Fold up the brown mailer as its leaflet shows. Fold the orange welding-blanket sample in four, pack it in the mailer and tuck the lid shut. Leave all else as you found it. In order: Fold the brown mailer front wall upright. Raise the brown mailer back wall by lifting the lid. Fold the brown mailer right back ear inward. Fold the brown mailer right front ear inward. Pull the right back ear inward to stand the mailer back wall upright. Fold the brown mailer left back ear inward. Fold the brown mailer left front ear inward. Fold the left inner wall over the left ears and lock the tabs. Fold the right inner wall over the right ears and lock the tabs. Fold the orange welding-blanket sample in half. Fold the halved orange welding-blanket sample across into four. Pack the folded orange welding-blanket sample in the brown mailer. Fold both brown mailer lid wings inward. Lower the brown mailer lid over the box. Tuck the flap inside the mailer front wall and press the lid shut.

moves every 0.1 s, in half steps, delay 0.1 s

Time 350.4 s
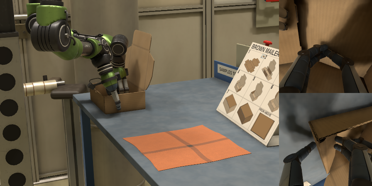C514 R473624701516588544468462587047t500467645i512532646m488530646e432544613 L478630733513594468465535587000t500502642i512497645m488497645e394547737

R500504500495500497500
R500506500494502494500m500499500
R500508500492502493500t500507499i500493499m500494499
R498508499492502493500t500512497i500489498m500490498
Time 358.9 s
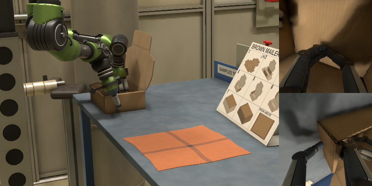C514 R475627697519586547468460586005t500488643i512509644m488511645e429543610 L478630733513594468465535587000t500502642i512496646m488497646e394547737

Lm500511495
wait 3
Ri500488495m500478489
Lt500493497i500508496m500510496
Lt500499500i500503499m500505499
Lt500505502i500498501m500500501
hold
Lt500502501i500499500m500502500
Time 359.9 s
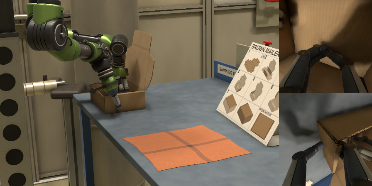C514 R475627697518586548468459586005t500488643i512509645m488511645e429543610 L478630733513594468465535587000t500502643i512496645m488497645e394547737

Lt500496498i500505498m500506498
R498498499498500499500 Lt500490495i500510495m500511495
R498500499493500496500
R497500501487500495500 Lm500511495
R497500501485502494500
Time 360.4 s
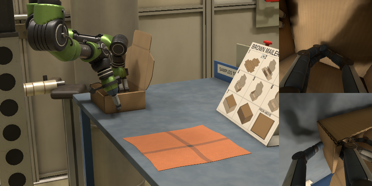C514 R475627697519586546467461586005t500488643i512509645m488511645e430543610 L478630733513594468465535587000t500500642i512496645m488497645e394547737

R497502501482502495500
R497502501482500495500
R497502501482500495500
R497502501485500494500 Lt500493497i500508496m500510496
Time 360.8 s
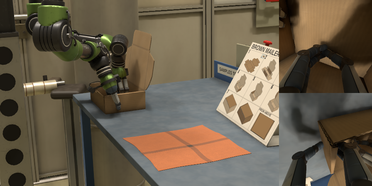C514 R474627697523590537466472590004t500488643i512508645m488510645e433545614 L478630733513594468465535587000t500500642i512496645m488497645e394547737

R497504501485500494500 Lt500499500i500503499m500505499
R497504501483500493500 Lt500505502i500499501m500500501
R497506501482500495500
R497506501482502495500 Lt500504501
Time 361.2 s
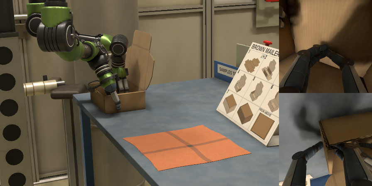C514 R474627698526592528465482592004t500488643i512508644m488509644e435546618 L478630733513594468465534587000t500502642i512496645m488497645e394547737

R497506501482502495500 Lt500499500i500502499m500504499
R497506501482500495500 Lt500493497i500507497m500509497
R498508499484500496500 Lt500490495i500509495m500511495
R498508499487500495500
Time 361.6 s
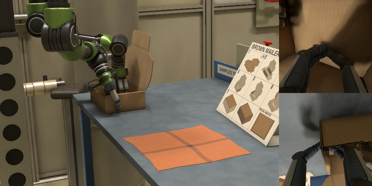C514 R474627698530594519465492593004t500487644i512508644m488508644e437546623 L478630733513594468465535587000t500501642i512496645m488497645e394547737

R498508499 Li500509496
Lt500492496i500509496m500511495
R499508497497500501500t500519491i500490496m500483491
hold
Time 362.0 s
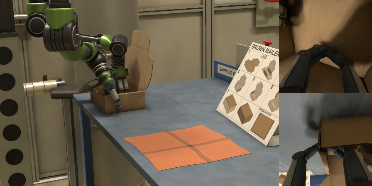C514 R474627698532594515465497594004t500487644i512508644m488508643e438547626 L478630733513594468465535587000t500500641i512497645m488497645e394547737

hold
R500504500t500516493i500492497m500485493 Lt500494498i500507497m500510497
R499500502t500507498i500496499m500494498 Lt500501500i500502499m500504499
Rt500499500i500501500m500501500 Lt500505502i500498501m500500501
R501500503
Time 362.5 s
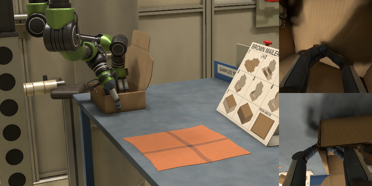C514 R474627698531594514465498594005t500486644i512508644m488508644e438547626 L478630733513594468465535587000t500501642i512496645m488497645e394547737

R502498501t500499499i500502500m500502500
R502494501t500501499i500500499m500499500 Lt500501501i500501500m500502500
R500488500t500498500i500503500m500503500 L496502500t500502501i500499500m500501500
R500480500t500495500i500507501m500507501 L496496500t500507502i500496501m500496501
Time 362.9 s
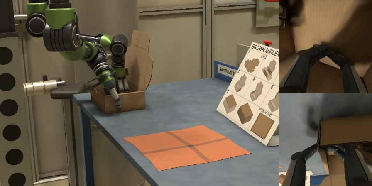C514 R474627698531594514465498594009t500484644i512510644m488510644e438547626 L478630733513594468465534587000t500503642i512496646m488497646e394547737

R500468500500498500500t500485501i500516502m500518502 L493484501502506501500t500510503i500493501m500493501
R503454499500496500500t500493501i500509502m500510502 L493470501504516500500m500492501
R504442497497486501500t500490501i500513502m500513502 L489452503505526498500t500508502i500494500m500493500
R506432494495476502500t500497501i500507501m500506501 L486442504508534498500i500496500m500495500
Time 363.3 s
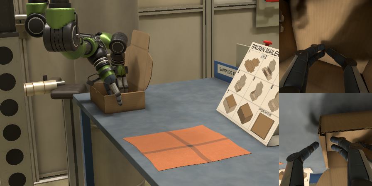C514 R475620698531594514464498593031t500474645i512521646m488522646e437547624 L477627733511594469470533589004t500511645i512490647m488490647e393547737

R507432492492468502500t500493501i500509501m500508501 L484444505509536496500t500505500i500495500m500495500
R507438492492462502500t500497500i500505500m500504500 L483452506509538496500t500504500i500496500m500496500
R508454490489460503500t500496500i500505500m500505500 L483462506509538496500t500504500i500495500m500495500
R509472487490458501500t500497500 L484466509509540496500t500504500i500496500m500496500
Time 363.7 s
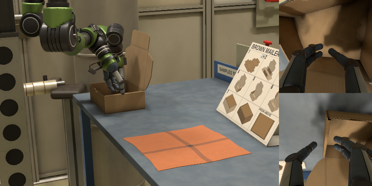C514 R476609697526595516446501584044t500469646i512530647m488530647e436546620 L475618735507596472491529595014t500517645i512485646m488485646e388547738

R510486485490458501500 L484468509509540496500t500504500i500495500m500495500
R511492483490458501500t500498500i500502500m500502500 L484468509509538496500t500504500i500496500m500496500
R513494484491458504500 L484466507509538496500t500504500i500495500m500495500
R513496484491458504500t500499500 L484466509509538496500t500504500m500496500
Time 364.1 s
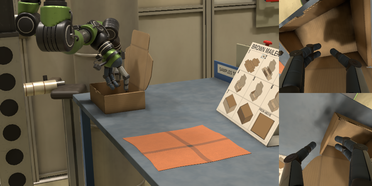C514 R478606695520597516426504568050t500466646i512533647m488533646e435545615 L472612736503597476514523596024t500521645i512480646m488480646e383546738

R513494484492458502500i500501500m500501500 L484468509509538496500t500504500i500496500m500495500
R513494484490458501500t500499500i500502500m500502500 L484472509509538496500t500504500i500496500
R513494484490458501500 L485478506509540496500t500504500i500496500m500496500
R513496484489458503500t500498500 L488484505509540496500t500504500i500496500m500496500
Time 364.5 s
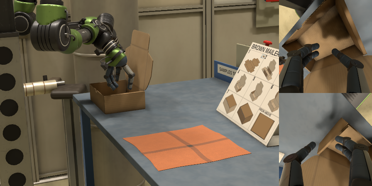C514 R480605692515598515413506549051t500465646i512534647m488534646e432544611 L470607738500598480534518592032t500525646i512476646m488476646e378545739

R511496483491458504500t500499500 L490490506509540496500t500504500i500496500m500496500
R512494486492458502500t500499500i500501500m500501500 L490492506509538496500t500504500i500496500m500496500
R512494486492458502500t500499500 L490494506509538496500t500503500m500497500
R513496484492458502500i500502500m500502500 L491494504509540496500t500504500i500496500m500496500
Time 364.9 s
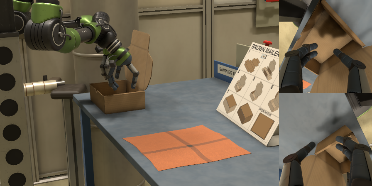C514 R483605689508599511403506522054t500464646i512535647m488535646e428543608 L468605739498599487558512580043t500531646i512471647m488471647e373544739

R513494484491458504500t500499500 L488494505509540496500
R513494484489458503500t500498500 L490494506509540496500t500504500i500496500m500496500
R512494486489458503500 L488494505509538496500i500497500
R512496486492458502500i500501500m500501500 L490494506509540496500t500504500i500496500m500496500
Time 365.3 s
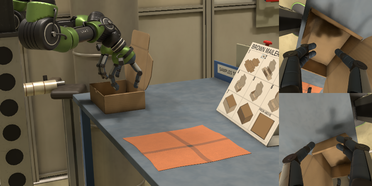C514 R485604687504600507400504496057t500463646i512536647m488536646e424542607 L466604740498600493576506564050t500534646i512467647m488467647e368543740

R513496484492458502500 L491494504507540495500
R513496484492460502500 L490494506506538497500t500503500i500496500m500496500
R511496488492466502500 L491494504506532497500
R509496491495474502500 L494496503506524497500i500498500
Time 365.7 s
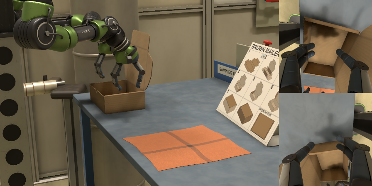C514 R487603684501600502404501471058t500462646i512537646m488537646e420541608 L464603741499600498589502545057t500538646i512463646m488463647e364541739

hold
R501498498
hold
R498500499500500500500
hold
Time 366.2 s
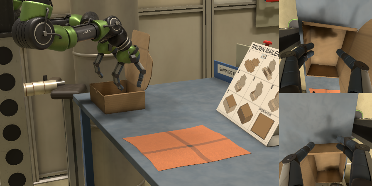C514 R488603683500600500407500463058t500462646i512537646m488537646e419541609 L464603742500600500593500538059t500538646i512462646m488462646e362540739

hold
B500496500
B500489500
B500481500
L501498494 B500473501
